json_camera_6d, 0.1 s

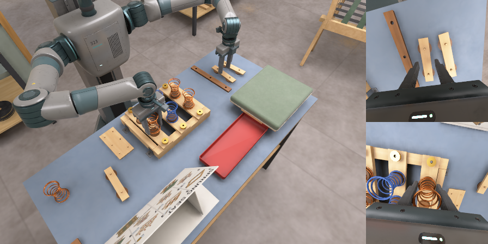R -129 22 987, 2 58 81, -71 58 -40, 58. L 230 -299 1261, 2 58 81, 76 -54 36, 50. Base. Camera 1771, -2 -58 -82
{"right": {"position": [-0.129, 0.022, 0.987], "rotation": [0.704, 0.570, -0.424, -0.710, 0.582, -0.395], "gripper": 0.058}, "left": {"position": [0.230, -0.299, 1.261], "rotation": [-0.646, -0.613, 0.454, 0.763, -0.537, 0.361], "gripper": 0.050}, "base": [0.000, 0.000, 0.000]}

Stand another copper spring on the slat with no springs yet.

{"right": {"position": [-0.129, 0.027, 0.991], "rotation": [0.704, 0.570, -0.424, -0.710, 0.583, -0.395], "gripper": 0.047}, "left": {"position": [0.231, -0.299, 1.262], "rotation": [-0.646, -0.613, 0.454, 0.763, -0.537, 0.360], "gripper": 0.050}, "base": [0.000, 0.000, 0.000]}
